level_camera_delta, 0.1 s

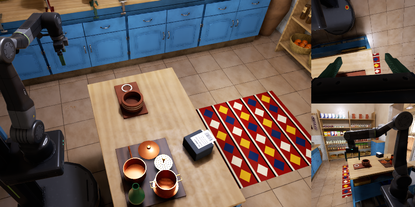R -497 923 1148, 0 100 0, -22 0 98, 110. Base. Camera 1212, 1 75 66, 100 -2 0

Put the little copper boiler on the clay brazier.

R532503465500500500487 B500500500
